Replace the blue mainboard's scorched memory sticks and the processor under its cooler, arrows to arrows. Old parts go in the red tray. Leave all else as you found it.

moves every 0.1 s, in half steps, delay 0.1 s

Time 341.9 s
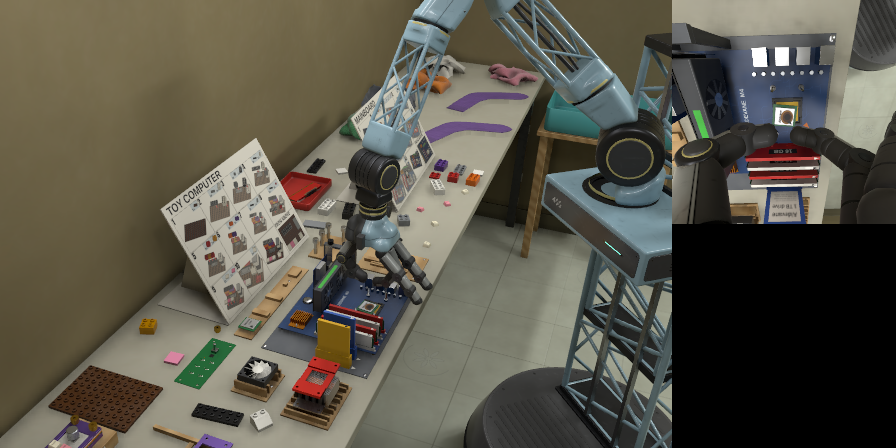C531 R523744588500600500588500452020t500477658i530625657m500521660r470625657e570579628

R499538494
R500518500t500495500
Rt500498499
R500500500
hold
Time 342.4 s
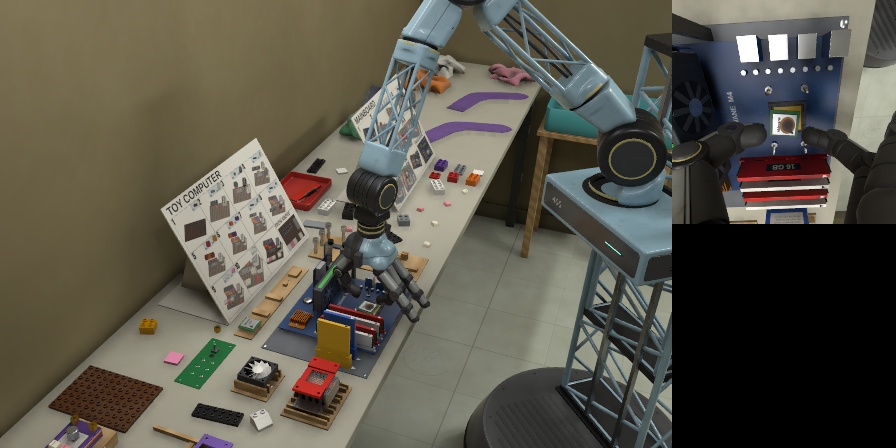C531 R522751587500600500587500451040t500468658i530625657m500531660r470625657e566582626

hold
R500504500
R500512500
R500518500
R500520500
R499516502500502500500
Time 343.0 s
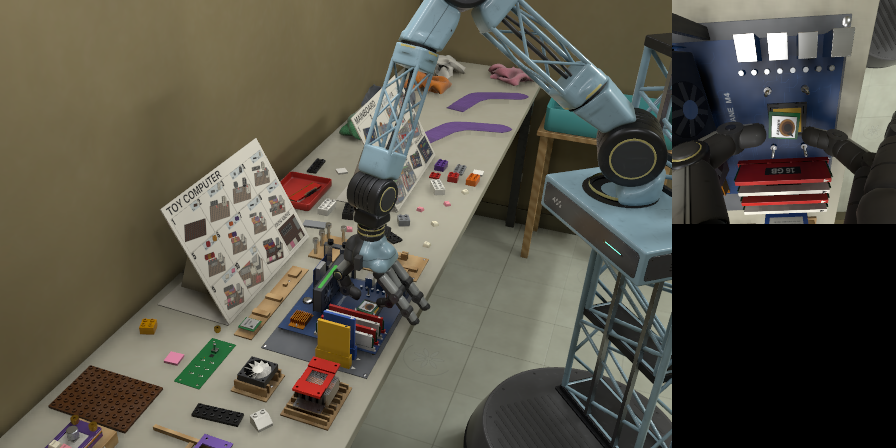C531 R522753587500600500587500451040t500468658i530625657m500531660r470625657e565583624

Rt500499500
hold
hold
hold
R497502500
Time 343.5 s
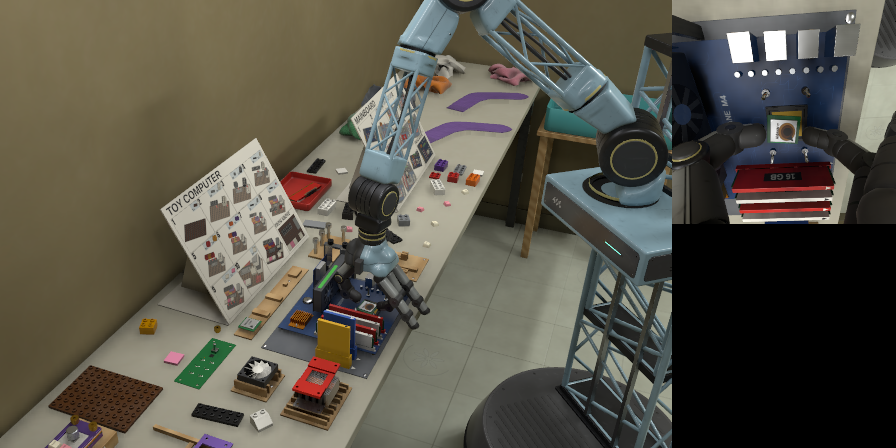C531 R522755587499600500587501451040t500468658i530625657m500531660r470625657e564584623

R497504500
R499506502
R499508502
R499508502500500497500
hold
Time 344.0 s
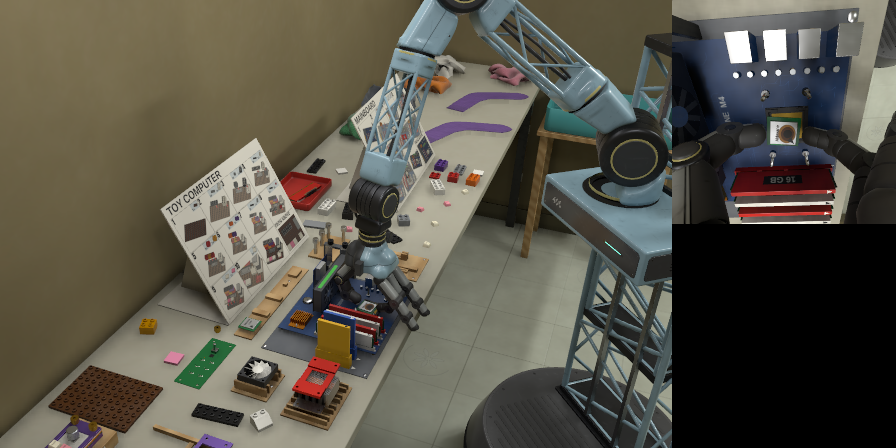C531 R522756587499600500587501451040t500468658i530625657m500530660r470625657e563585622

R500500500500500500500t500499500
hold
hold
hold
Rt500499501
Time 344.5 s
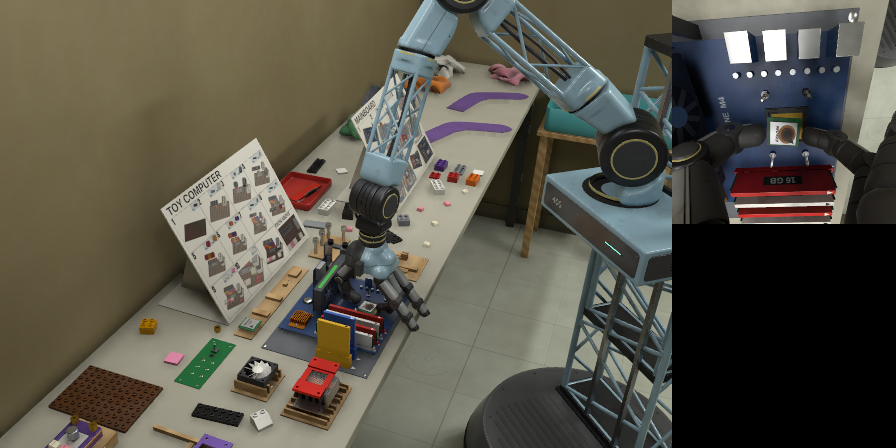C531 R522756587499600501587501451040t500467658i530625657m500530660r470625657e563584622

hold
R497500500500500497500t500501500m500499500
Rt500506500m500495500
hold
Rm500495500
Rt500503499m500495500
